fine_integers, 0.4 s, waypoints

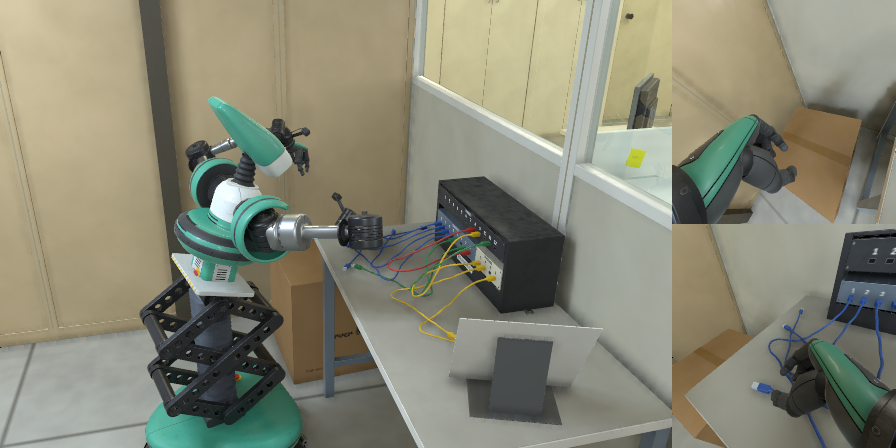R 510 -4 820, 2 63 -77, 100 1 3, 14, tips 15 26 124, 15 67 126, 7 44 74, -10 40 66, -22 39 60. L 491 345 962, 14 -17 -98, -76 -65 0, 14, tips 15 -27 124, 15 -68 126, 6 -43 74, -10 -40 66, -21 -39 59. Base. Camera -521 -1749 1776, 44 80 -41, 88 -48 0
50962,-431,81994,-18176,-18504,-6795,1405,1505,2622,12418,1519,6688,12564,667,4366,7445,-984,4037,6582,-2154,3884,5975,49054,34514,96189,27504,-12733,3041,1378,1505,-2659,12403,1513,-6761,12561,646,-4312,7427,-1006,-3991,6584,-2146,-3853,5941,0,0,0

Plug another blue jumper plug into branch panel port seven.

51184,1827,79786,-17821,-18440,-6998,1414,1511,2771,12416,1514,6499,12564,662,4360,7446,-990,3996,6583,-2132,3879,5981,49019,34504,96225,27502,-12736,3050,1324,1515,-2639,12406,1496,-6788,12553,640,-4323,7449,-1009,-3993,6554,-2121,-3853,5941,7,-3,1
